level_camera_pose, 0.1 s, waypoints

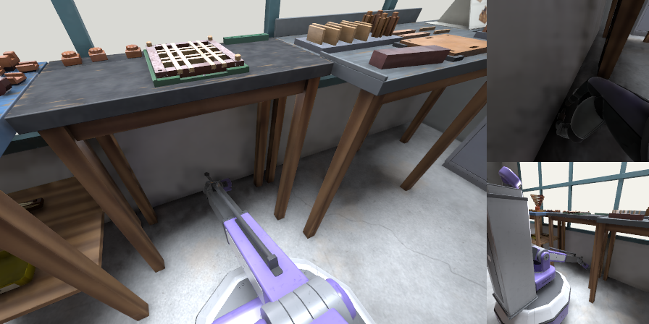R -128 978 839, -25 82 51, 90 0 44, 18, tips 15 22 122, 16 73 123, 7 36 87, -8 32 79, -18 33 71. Base. Camera 1000, 0 68 73, 100 0 0
R468745460475582551590500544018t500500500i500500500m500500500r500500500l500500500 B500500500

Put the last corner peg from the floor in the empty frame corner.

R468746461475582551590500544018m500500501
